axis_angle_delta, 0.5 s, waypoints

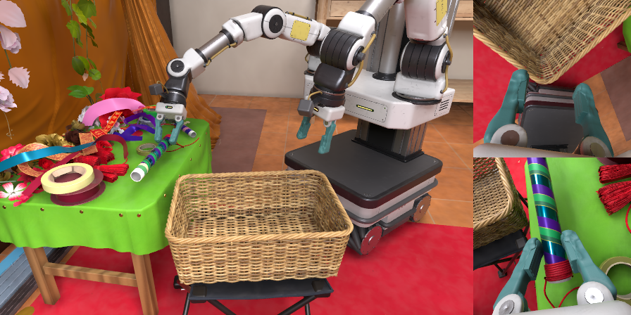R 710 -107 478, 52 50 -70, 72 -69 5, 21. L 503 206 533, 9 -16 -98, 0 -99 16, 50. Camera 1022 670 847, -50 -73 -46, -82 57 -1

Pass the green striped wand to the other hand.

right position: -6.6 3.6 8.0; rotation: 0.95 0.27 -0.13 36.0; gripper: 1.0
left position: 3.0 -6.9 5.9; rotation: -0.89 -0.46 0.03 34.9
